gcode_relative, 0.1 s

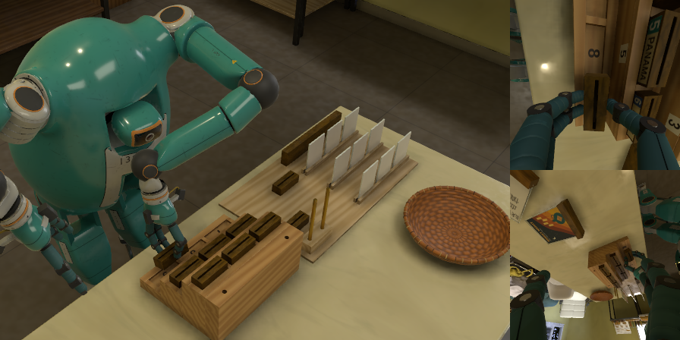R 379 -391 1094, 22 42 -88, -89 45 -1, 126, tips 0 -75 146, 12 74 147, -12 74 147. L 322 -87 835, 26 0 -97, 97 -1 26, 26, tips 0 23 145, 12 -21 147, -12 -21 147. Base. Camera 1138 -867 2025, -46 62 -64, 77 63 5

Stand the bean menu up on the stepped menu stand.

T2 G91 G1 X1.0 Y-5.1 Z-5.2 A0.0 B0.0 C0.0 S12.0
